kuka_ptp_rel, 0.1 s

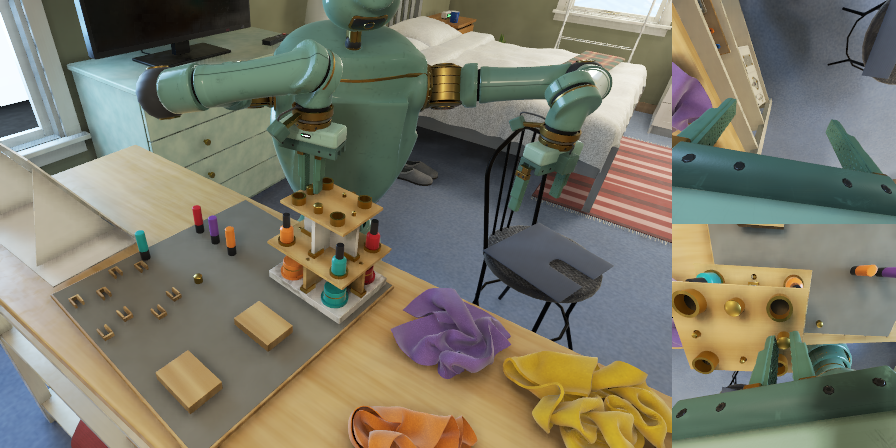R joints 119 31 -80 103 -122 130 58, 484 -115 216, 0 0 -100, -51 -86 0, 16. L joints 132 67 -104 110 145 -120 106, 476 344 175, 0 0 -100, -38 92 0, 110. Torso joints 201. Camera 1190 -161 634, -81 11 -58, 10 99 5

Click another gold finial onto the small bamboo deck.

R: PTP_REL {A1 0.41, A2 -0.19, A3 0.00, A4 -0.32, A5 0.16, A6 0.25, A7 -0.20}
R: GRIP(0.0)
L: PTP_REL {A1 0.06, A2 0.06, A3 0.01, A4 0.06, A5 0.04, A6 -0.04, A7 0.03}
